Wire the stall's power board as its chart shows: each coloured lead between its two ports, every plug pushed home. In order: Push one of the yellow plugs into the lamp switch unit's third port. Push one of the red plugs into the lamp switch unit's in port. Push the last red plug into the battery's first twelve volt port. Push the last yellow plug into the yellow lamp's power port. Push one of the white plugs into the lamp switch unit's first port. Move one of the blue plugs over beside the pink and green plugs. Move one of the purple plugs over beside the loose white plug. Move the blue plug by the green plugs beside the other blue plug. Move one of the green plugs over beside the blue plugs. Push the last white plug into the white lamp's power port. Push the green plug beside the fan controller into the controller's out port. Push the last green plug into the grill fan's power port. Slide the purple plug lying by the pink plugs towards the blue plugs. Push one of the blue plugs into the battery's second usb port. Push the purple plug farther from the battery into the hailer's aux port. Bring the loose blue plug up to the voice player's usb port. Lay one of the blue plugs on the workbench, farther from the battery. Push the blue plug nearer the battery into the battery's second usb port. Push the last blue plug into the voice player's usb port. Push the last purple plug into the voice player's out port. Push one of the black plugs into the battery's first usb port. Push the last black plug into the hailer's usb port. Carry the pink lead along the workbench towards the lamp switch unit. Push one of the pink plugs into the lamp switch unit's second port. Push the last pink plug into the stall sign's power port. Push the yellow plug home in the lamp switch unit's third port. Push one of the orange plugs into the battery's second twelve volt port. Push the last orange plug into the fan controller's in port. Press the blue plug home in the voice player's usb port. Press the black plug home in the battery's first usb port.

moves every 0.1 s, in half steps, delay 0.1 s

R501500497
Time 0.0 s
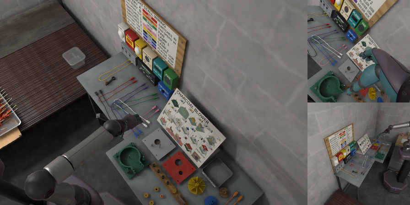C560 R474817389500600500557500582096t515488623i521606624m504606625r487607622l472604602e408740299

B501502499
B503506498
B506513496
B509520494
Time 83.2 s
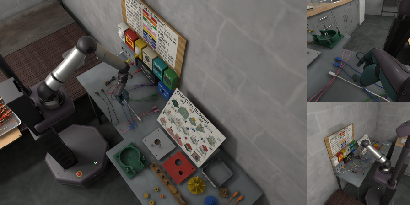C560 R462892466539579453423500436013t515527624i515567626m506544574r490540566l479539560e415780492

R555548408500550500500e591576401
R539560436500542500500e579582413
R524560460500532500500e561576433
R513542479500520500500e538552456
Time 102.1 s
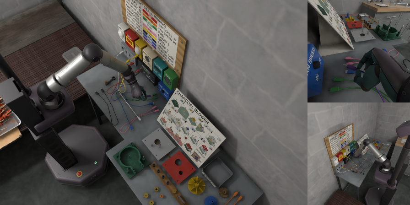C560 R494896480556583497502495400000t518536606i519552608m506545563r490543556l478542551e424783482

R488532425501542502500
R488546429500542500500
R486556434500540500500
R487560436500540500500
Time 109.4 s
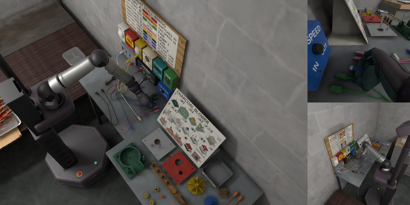C560 R506913480554583511526495404004t518532607i519558609m507545563r491541557l479541552e430796483

R506416534500512500500
R495396535500504500500r500502499
R483382533e456416494
R470374528500502500500
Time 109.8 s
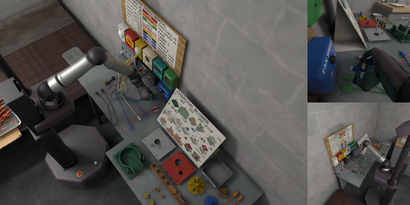C560 R507900485555583507520495402004t518532607i519558609m507545563r490543556l478542551e428790482

R456368520500510500500
R444364512500516500500
R438362506500520500500t500508496i500491495
R433364500500524500500t500509495i501490494
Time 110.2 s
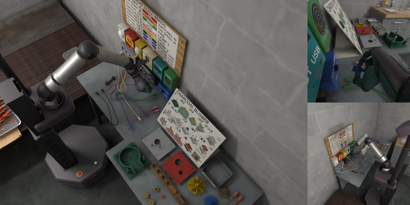C560 R501879488556583504515495401004t518532607i519558609m507545563r490543556l478542551e419775480

R429368491500530500500t501511495i502489494
R423374482501536502500t501512494i503488493
R419382471501542502500t501513493i503487492
R423398467501540502500t501514493i501486492
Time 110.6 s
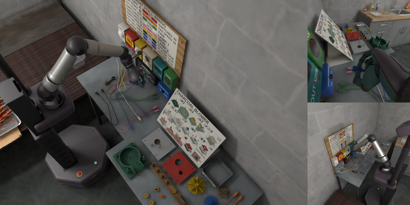C560 R490859487556583496499495400004t518532607i522558609m507545563r490543556l478542551e408763476

R435418469500536500500
R455444475498526501500t503514492
R474468485
hold
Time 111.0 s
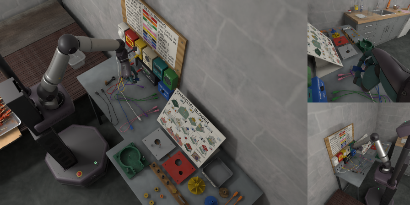C560 R480846482554583486481495402004t517533607i519558609m507545563r490543556l478542551e400755472

Rt502509495i501489494
Rt501506497i500492496
hold
hold
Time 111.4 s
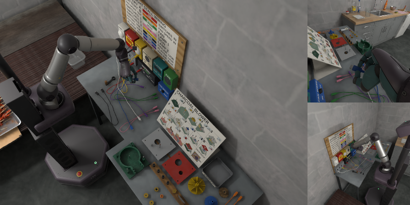C560 R479845482553583484479495402004t518532608i518558609m507545563r490543556l478542551e400755472

Rt501507496
hold
R498500496
hold
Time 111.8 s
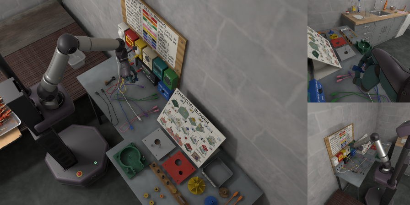C560 R479845482553583484479495402004t518532607i518558609m507545563r490543556l478542551e400755472

hold
hold
hold
hold
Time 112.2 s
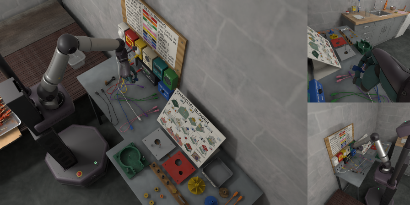C560 R479846481553583484479495402004t518532607i518558609m507545563r490543556l478542551e400755472

hold
hold
R476490488502506499500
R450480480502510499500
R416466465500518500500
